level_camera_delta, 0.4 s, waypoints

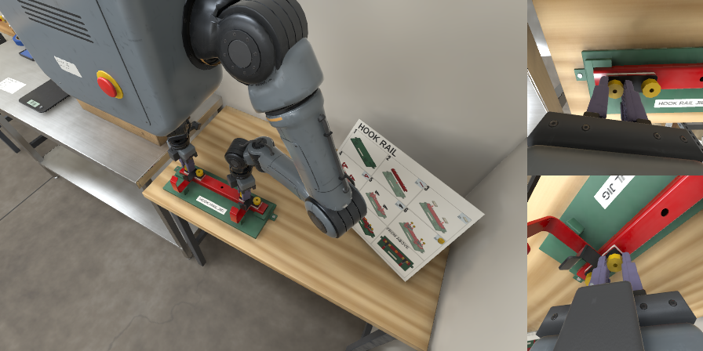R -72 851 543, 0 100 0, -46 0 89, 23. L -281 852 663, 0 100 0, 74 0 -67, 23. Base. Camera 917, -1 81 59, 100 1 0

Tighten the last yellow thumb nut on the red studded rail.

R497500500500599500477 L499500499500499500477
